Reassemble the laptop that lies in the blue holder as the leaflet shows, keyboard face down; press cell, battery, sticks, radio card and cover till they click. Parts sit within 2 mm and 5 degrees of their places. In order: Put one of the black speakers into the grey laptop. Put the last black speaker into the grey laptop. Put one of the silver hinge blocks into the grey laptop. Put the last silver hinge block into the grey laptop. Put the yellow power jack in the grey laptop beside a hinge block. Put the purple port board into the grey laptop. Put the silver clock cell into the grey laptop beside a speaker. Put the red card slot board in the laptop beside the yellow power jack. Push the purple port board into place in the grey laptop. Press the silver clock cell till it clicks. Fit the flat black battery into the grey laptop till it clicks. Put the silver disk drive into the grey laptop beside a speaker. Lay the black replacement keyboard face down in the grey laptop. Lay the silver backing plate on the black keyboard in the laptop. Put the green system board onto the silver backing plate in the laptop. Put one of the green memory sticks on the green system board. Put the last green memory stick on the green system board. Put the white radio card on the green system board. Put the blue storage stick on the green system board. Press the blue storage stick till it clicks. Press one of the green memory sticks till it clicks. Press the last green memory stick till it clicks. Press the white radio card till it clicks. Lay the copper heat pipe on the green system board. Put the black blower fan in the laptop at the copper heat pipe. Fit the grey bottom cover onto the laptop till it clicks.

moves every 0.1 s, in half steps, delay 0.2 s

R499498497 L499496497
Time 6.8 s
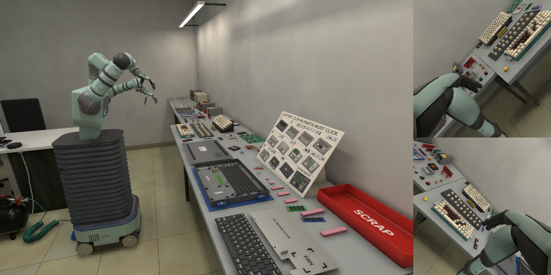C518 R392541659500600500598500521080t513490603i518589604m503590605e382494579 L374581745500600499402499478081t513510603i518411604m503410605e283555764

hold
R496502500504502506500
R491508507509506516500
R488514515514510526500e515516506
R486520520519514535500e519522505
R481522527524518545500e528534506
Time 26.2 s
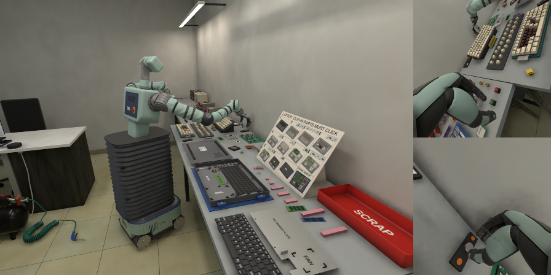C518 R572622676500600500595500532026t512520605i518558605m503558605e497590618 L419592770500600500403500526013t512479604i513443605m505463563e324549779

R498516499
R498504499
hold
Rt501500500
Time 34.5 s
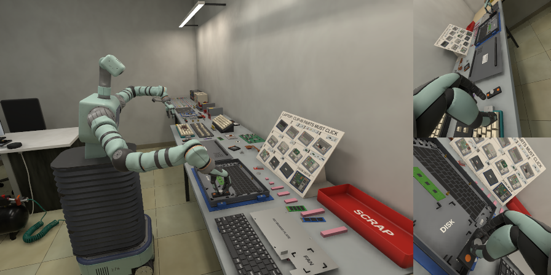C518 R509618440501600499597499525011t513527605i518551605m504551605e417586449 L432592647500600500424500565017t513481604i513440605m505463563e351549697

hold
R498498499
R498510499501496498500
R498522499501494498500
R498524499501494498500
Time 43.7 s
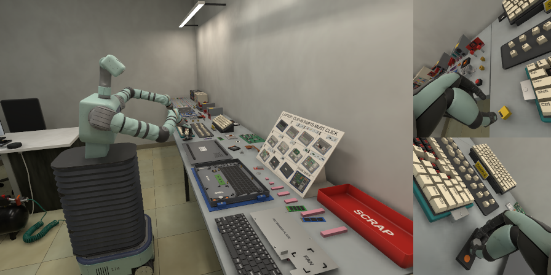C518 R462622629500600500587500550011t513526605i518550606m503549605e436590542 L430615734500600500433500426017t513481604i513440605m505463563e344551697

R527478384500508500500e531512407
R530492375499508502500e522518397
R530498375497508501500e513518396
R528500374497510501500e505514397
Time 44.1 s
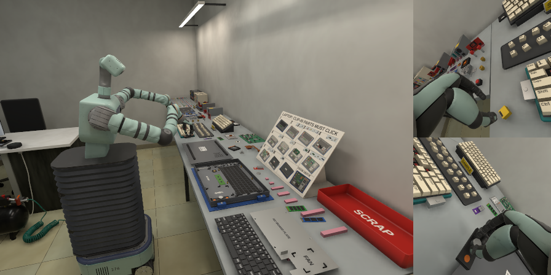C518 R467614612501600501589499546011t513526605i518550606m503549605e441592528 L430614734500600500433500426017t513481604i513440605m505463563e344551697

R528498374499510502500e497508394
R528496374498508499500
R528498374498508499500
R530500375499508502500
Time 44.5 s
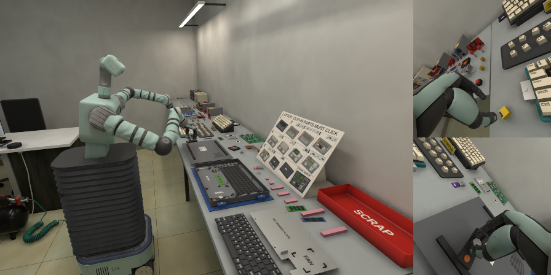C518 R474614581500600501592499540011t513526605i518550606m503549605e442595498 L430614734500600500433500426017t513481604i513440605m505463563e344551697

R530500375499508502500 L499498497
R530498375498510499500
R528498374498510499500
R527496376499508502500
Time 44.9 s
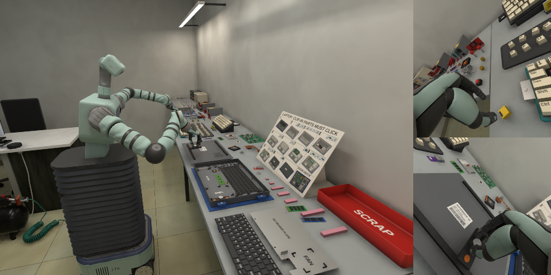C518 R480614557500600501594499535011t513526605i518550606m503549605e437594480 L430614734500600500433500426017t513481604i513440605m505463563e344551697

R529498378499508502500e455484427
R526504390498508499500
R521510403498508499500
R517514427
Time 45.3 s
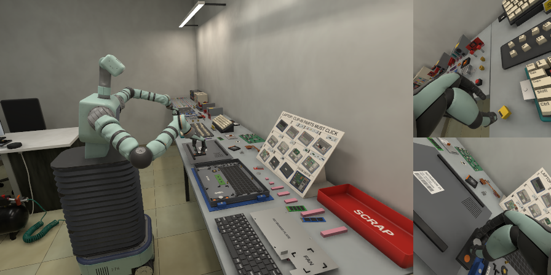C518 R488614527500600501596500528011t513526605i518550606m503549605e425589458 L430615734500600500433500426017t513481604i513440605m505463563e344551697

R509516452500504500500
R504510478
R500502494
R498498499498500499500
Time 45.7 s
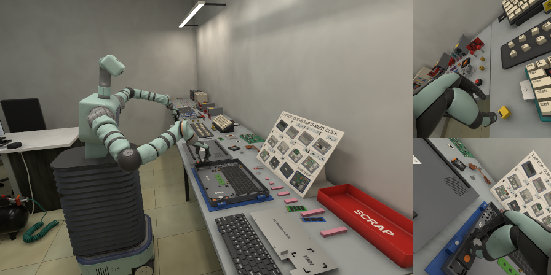C518 R492618513500600501597500524011t513526605i518550606m503549605e420588452 L430614734500600500433500426017t513481604i513440605m505463563e344551697

hold
R498498499
R496510500501496498500
R495522502501492496500
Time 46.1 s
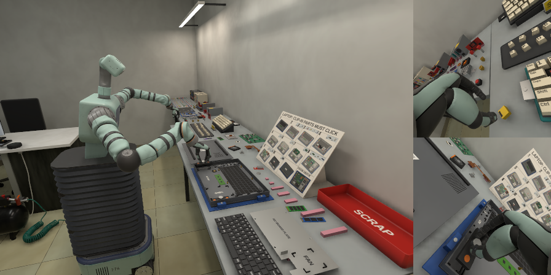C518 R492618513500600500597500524011t513526605i518550606m503549605e420588452 L430614734500600500433500426017t513481604i513440605m505463563e344551697

R496524500
R496520499
hold
Rt500510497
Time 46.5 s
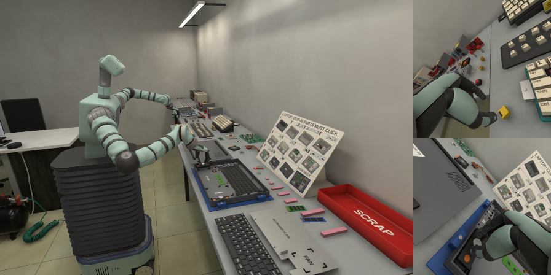C518 R491622513502600501596498528011t513526605i518550606m503549605e418591452 L430614734500600500433500426017t513481604i513440605m505463563e344551697

R498498499
hold
hold
hold
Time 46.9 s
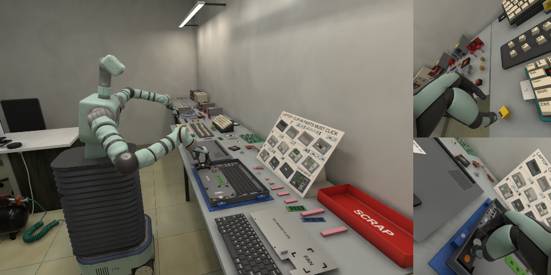C518 R491624513501600500596498528011t513526605i518550606m503549605e418591452 L430614734500600500433500426017t513481604i513440605m505463563e344551697

hold
R498500499
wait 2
Rt500507498i500495498
Rt500502500i500498500m500499500
Rt500499500i500501500m500501500
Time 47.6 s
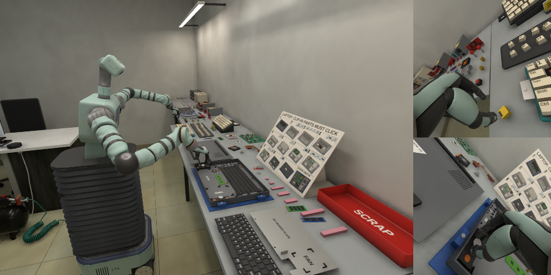C518 R491624513501600500596499528012t512526605i518551606m503550606e418592452 L430614734500600500433500426017t513481604i513440605m505463563e344551697

Rt500499500i500501500m500501500
Rt500498500i500502500m500502500
Rt500497500i500502500m500503500
Rt500494500i500506500m500506500
Rt501494500
Ri500503499
Rt501496499m500501499
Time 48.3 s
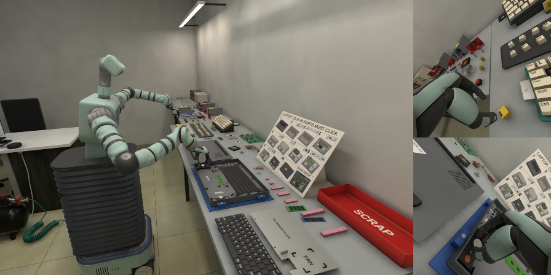C518 R491624513501600500596498528020t512523605i518556606m503555606e418592452 L430615734500600500433500426017t513481604i513440605m505463563e344552697

R498496499 L499498497
R498482499t500498500 L499512497
R496466499500498500500t500501500 L499528497
R488458504498488499500t500503500 L498542499
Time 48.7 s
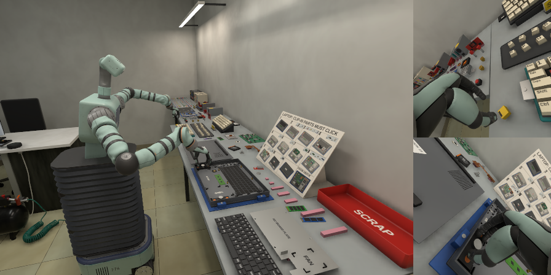C518 R491622513501600501596498528026t513518604i518557605m503557605e418591452 L430616734500600500433500426017t513481604i513440605m505463563e344552697

R474452514500476500500t500503500 L498548499500498500500
R461450519500462500500e496478488 L501540498
R450448524500452500500e494478487 L499528497
R446448525501448503500e498474489 L497514497
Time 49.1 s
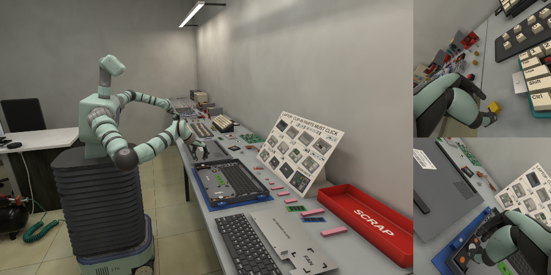C518 R486613516502600500590499544023t513521604i518557605m503557605e418585450 L430626734500600500434500425017t513481604i513440605m505463563e346558698

R445448526501448503500
R445446526500448500500
R447448527500448500500
R450454524499452502500
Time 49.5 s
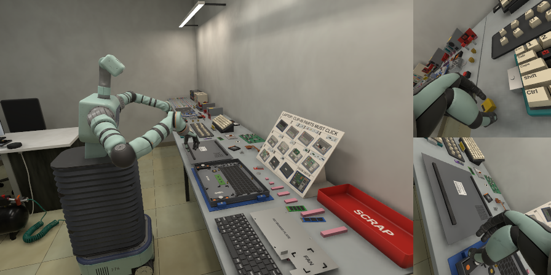C518 R474602522502600500566499575023t513521604i518557605m503557605e417579447 L430628734500600500434500425017t513481604i513440605m505463563e346559698

R458458521501458503500
R469468514501468503500
R478478509501480503500
R488488504500490500500
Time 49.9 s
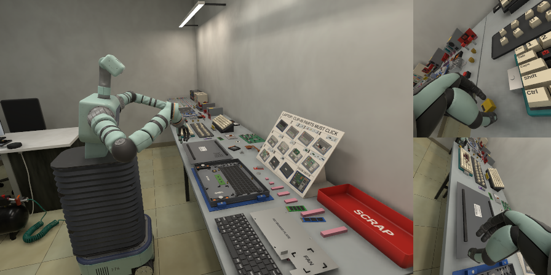C518 R466594526501600500541499591023t513521604i518557605m503557605e419575447 L430628734500600500434500425017t513481604i513440605m505463563e346559698

R496494499500496500500 L498496499
hold
hold
R498498499
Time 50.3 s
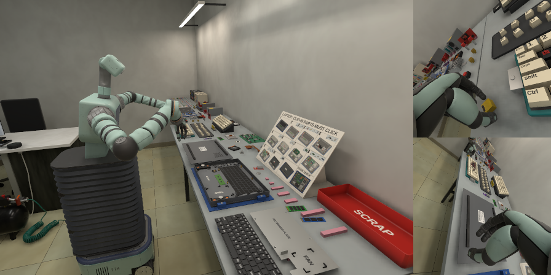C518 R464592527500600500535500594023t513521604i518557605m503557605e420574448 L430628734500600500434500425017t513481604i513440605m505463563e346559698

Rt499497501i499504501m500497498
Rt499487502i498515502m501486489
Rt499477501i496525501m501481474
Rt500473498i496525497m502485465
Rt501480497i497516496m501494472
Rm501499485
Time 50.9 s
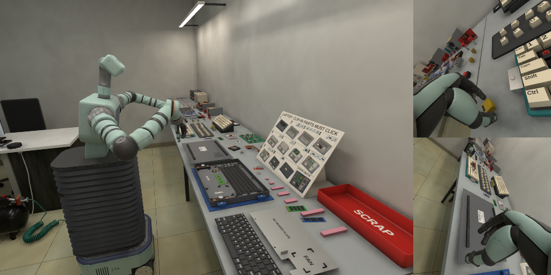C518 R464592527500600500535500594036t512509606i516573607m504543592e420574448 L430628734500600500434500425017t513481604i513440605m505463563e346559698

Rm500500494
hold
hold
hold
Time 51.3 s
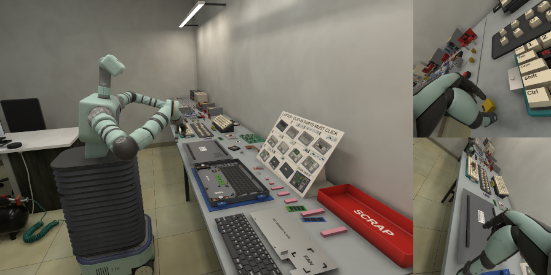C518 R464592527500600500535500594058t513490603i513585605m505537563e420574448 L430628734500600500434500425017t513481604i513440605m505463563e346559698

Rt500504501i500499500 Lt500498500
Rt500511501i500494500 Lt500494500i500504500
Rt500516501i500489500
Rt500513500 Lt500495500i500504500
Rt500512500i500491499 Lt500496500i500504500
Rt500513500i500489500 Lt500496500i500504500
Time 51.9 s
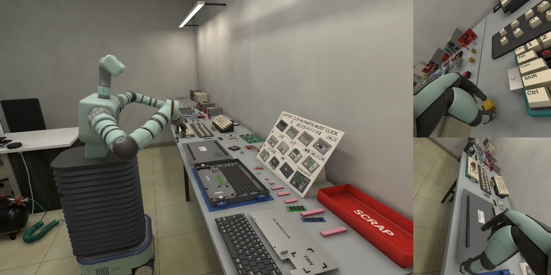C518 R464592527500600500535500594041t513502605i513575606m505537563e420574448 L430628734500600500434500425010t513476604i513443605m505463563e346559698

Rt500513500i500488500 Lt500496500i500504500
Rt500504500i500494500 Lt500498499i500502499
Rt500503499i500496499m500500499 Lt501494498i501506498m500500498
Rt499500500i500497500 Lt501489496i502511496m500500497
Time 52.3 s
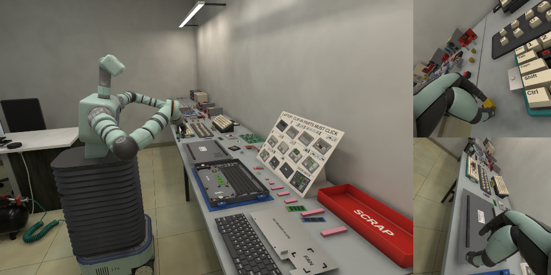C518 R464592527500600500535500594020t513517605i513563605m505537563e420574448 L430628734500600500434500425006t513473605i513445606m505463563e346559698

Rt500503500i500496500 Lt501487496i502512496
Rt500503500 Lm500500497
Ri500497500
Rt500499500i499500500m500500501 Lm500500497
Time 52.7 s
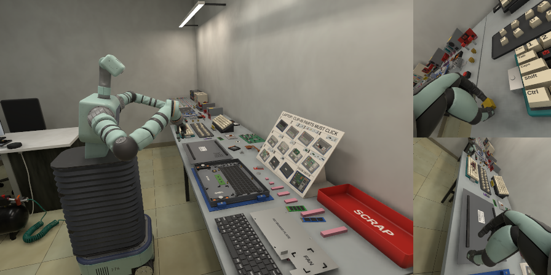C518 R464592527500600500535500594016t513519604i513559605m505537562e420574448 L430628734500600500434500425005t513472604i514447605m505463560e346559698

Rt500501500i500499500
Rt500506499i500494499m500500499
Rt500502500i500499500m501500500 Lm500500498
Ri500501500m500500501
Rm500500501 Lm500500498
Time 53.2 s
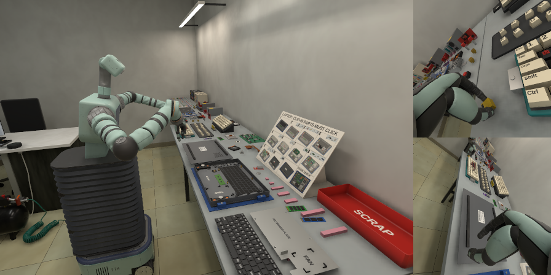C518 R464592527500600500535500594011t513522604i513556605m506536562e420574448 L430628734500600500434500425005t513472604i514447605m505463556e346559698

Lm500500498
hold
R504502500500508500500e504512506 L498480499
R515510501500518500500 L499456497t502488496m500499499
R528518504500530500500 L503438480500510500500
R540524507500544500500 L511428459500522500500
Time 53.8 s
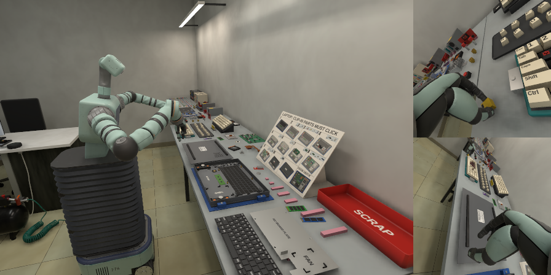C518 R464592528500600500537500593013t513521604i513558605m505536563e421575448 L430627734500600500434500425005t513472604i514447605m505463554e346558698

R546526509501552498500 L521436433500538500500
R550530508501556498500 L528452408500552500500
R551532511501558498500e529524532 L533462395500558500500
R553532512501558498500e532528540 L535466391498562499500
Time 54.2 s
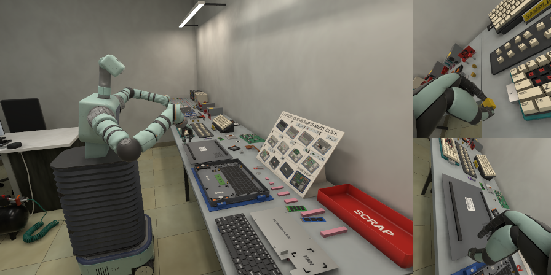C518 R474599529500600500568500574013t513521604i513558605m505536563e424577452 L434612722500600501419500441005t513472604i514447605m505462553e343549697

R554534510501558498500e532524544 L536466392498562499500
R554532510499558497500e533522549 L535464391498560499500
R550530510499556497500 L535464391498562499500
R543526510501550498500 L535464391499562502500
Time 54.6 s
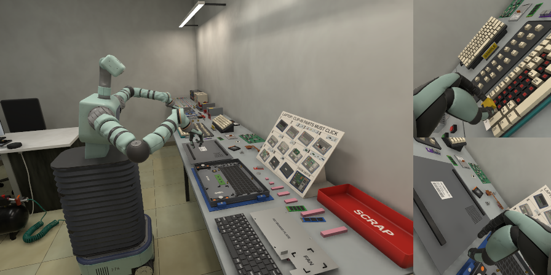C518 R487607532499600500593500537013t513521604i513558605m505536563e431582461 L442605699500600501401500483005t513472604i514447605m505462553e346551697

R534520506501540498500 L535464391500562500500
R524514505498528499500 L535464391498560499500
R512506502498516499500 L533466395498556499500
R503500499 L530468404498552499500
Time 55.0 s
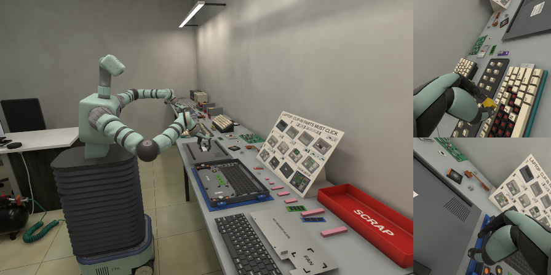C518 R495612534500600500600500506013t513521604i513558605m505536563e435585468 L449599679500600501403500524005t513472604i514447605m505462553e354556697

L522474425500542500500
L513480447500530500500
L507488471498518499500
L500494487
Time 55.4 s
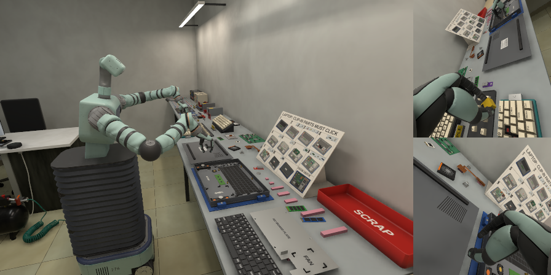C518 R497614534500600499600500499013t513521604i513558605m505536563e437585471 L456593658500600501419500559005t513472604i514447605m505462553e369561694

hold
hold
hold
hold
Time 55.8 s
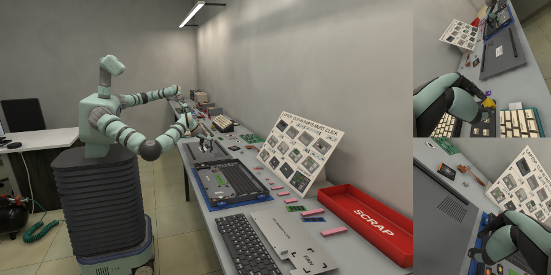C518 R497614534500600499600500499013t513521604i513558605m505536563e437585471 L457591654500600500424500565005t513472604i514447605m505462553e373562693

hold
L499498502
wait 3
B504501500
B513504500
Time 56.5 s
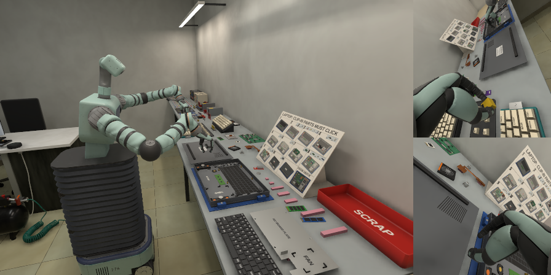C518 R497614534500600499600500500013t513521604i513558605m505536563e437585471 L457592655500600500424500565005t513472604i514447605m505462553e373562693

R502500501 B524508500
B535512499
B545515499
B552517499
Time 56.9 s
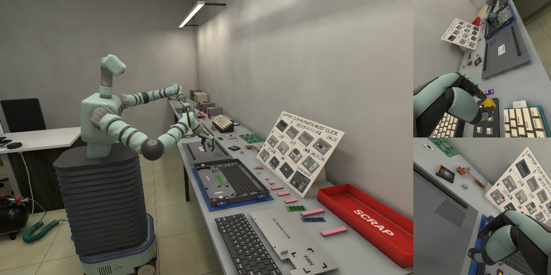C518 R501613537501600500600499500013t513521604i513558605m505536563e442585474 L461591657501600500424500565005t513472604i514447605m505462553e378562696

B555518500
B557519500
R494494498 B556518499
B553517499
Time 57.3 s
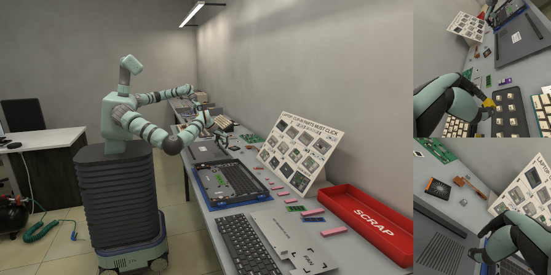C518 R525614551500600499600500499013t513521604i513558605m505536563e467585490 L485592672500600500424500565005t513472604i514447605m505462553e403562712

B547516500
B539513500
B530510499
B519506499
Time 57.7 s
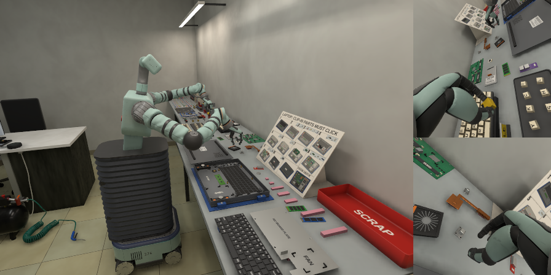C518 R545614564500600499600500499013t513521604i513558605m505536563e485585501 L506592685500600500424500566005t513472604i514447605m505462553e422562724

B507502500
hold
hold
hold
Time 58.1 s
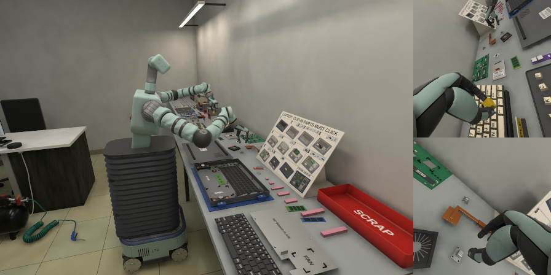C518 R551614568500600499600500499013t513521604i513558605m505536563e490585504 L512592689500600500425500566005t513472604i514447605m505462553e426562727

hold
hold
hold
hold
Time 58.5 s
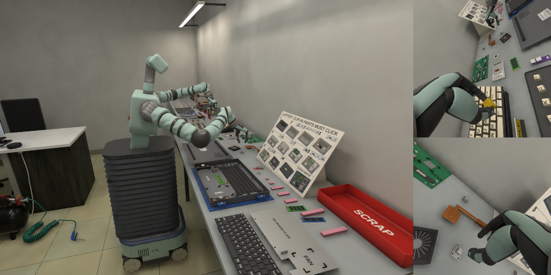C518 R550614567500600499600500499013t513521604i513558605m505536563e490585504 L511592688500600500425500566005t513472604i514447605m505462553e427562726

hold
hold
R499516497500498500500
R499534497500496500500
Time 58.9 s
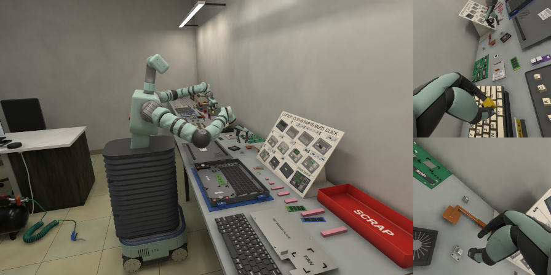C518 R550614567500600499600500499013t513521604i513558605m505536563e490585504 L511592688500600500425500566005t513472604i514447605m505462553e427562727

R497546497502494501500
R496552494502494501500
R497544497500496500500
R496532499
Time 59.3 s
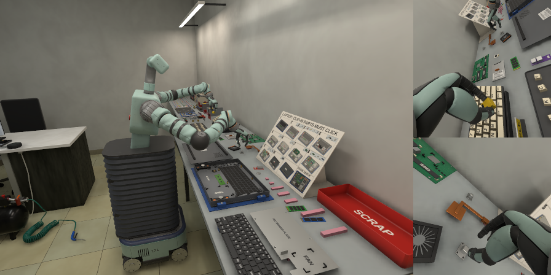C518 R550622567500600500600500503013t513521604i513558605m505536563e487590503 L511592688500600500425500566005t513472604i514447605m505462553e427562727

R498516499
hold
hold
hold
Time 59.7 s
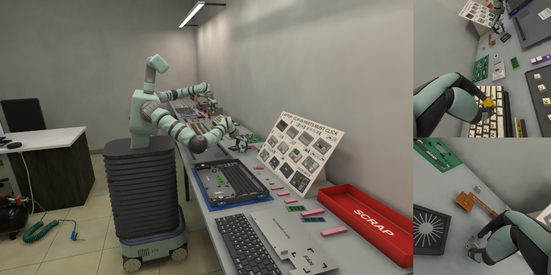C518 R550629566500600500600500504013t513521604i513558605m505536563e486592503 L511592688500600500425500566005t513472604i514447605m505462553e427562727

hold
hold
R498496499
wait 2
R498496499t500505500i500496500
hold
Ri500496500
Rt500504500i500496500
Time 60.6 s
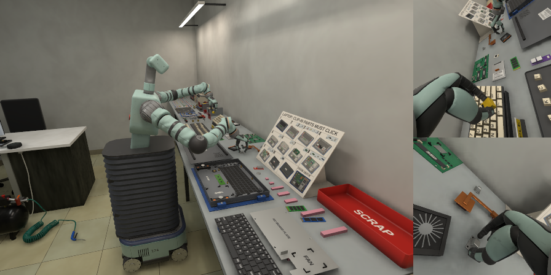C518 R550628567500600500600500504008t513525604i513555605m505536563e486592503 L511592688500600500425500566005t513472604i514447605m505462553e427562727

Rt500504500i500496500
Ri500496500
Rt499504500i500495500
Rt500502499i500498499
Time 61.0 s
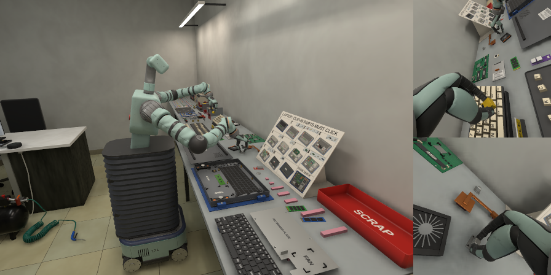C518 R550628567500600500600500504003t513528604i513551605m505536563e486592503 L511592688500600500425500566005t513472604i514447605m505462553e427562727

Rt500507497i501493497m500500498
Rt501512495i502488495m500500497
Rt501513496
Rm500500497
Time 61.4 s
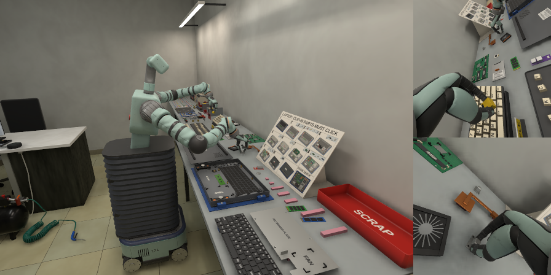C518 R550628567500600500600500504001t513530604i513549605m505537561e486592503 L511592688500600500425500566005t513472604i514447605m505462553e427562727

hold
Rm500500497
R496486499
R497468497501500498500
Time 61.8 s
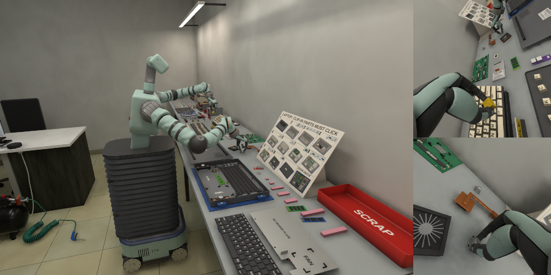C518 R550628567500600500600500504000t513530604i513550605m505537558e486592503 L511592688500600500425500566005t513472604i514447605m505462553e427562727

R493450485501498498500m500500497
R486436465500494496500
R476440438501492492500
R465464412502488490500t502511496m500501498
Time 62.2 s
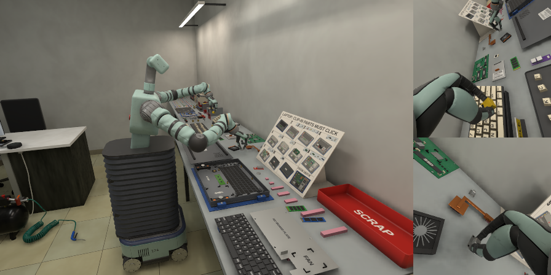C518 R549621564501600500600499505001t513530604i513550605m505537555e486589501 L511592688500600500425500566005t513472604i514447605m505462553e427562727

R458484395502486490500
R457494388502486488500
R458502395502486488500
R464510409500486489500
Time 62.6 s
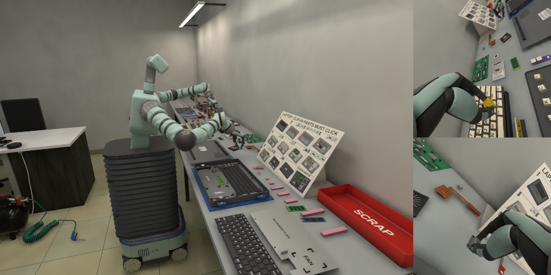C518 R542614544509600502599491514001t513530604i513549605m506538553e473580483 L511592688500600500425500566005t513472604i514447605m505462553e427562727

R472514432500490494500
R479518454501494496500
R486514474501496498500
hold
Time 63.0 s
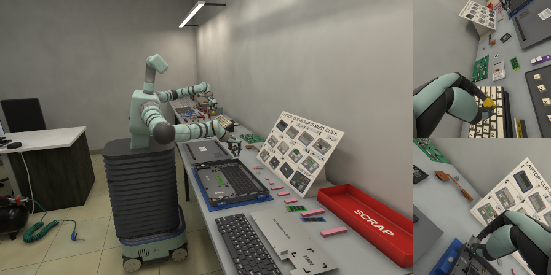C518 R536617526516599504596484523001t513530604i513549605m506538553e454566469 L511592688500600500425500566005t513472604i514447605m505462553e427562727

R497500497
hold
hold
Lt503488496i501511497
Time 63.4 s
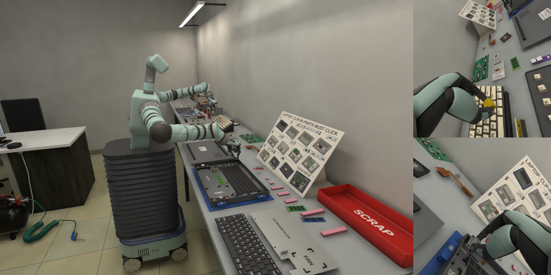C518 R535618524516599505596483524001t513530604i513549605m506538553e450565468 L511592688500600500425500566005t513472604i514447605m505462553e427562726

R497498501499500497500
R496510500
R494520500500502496500
R496524499
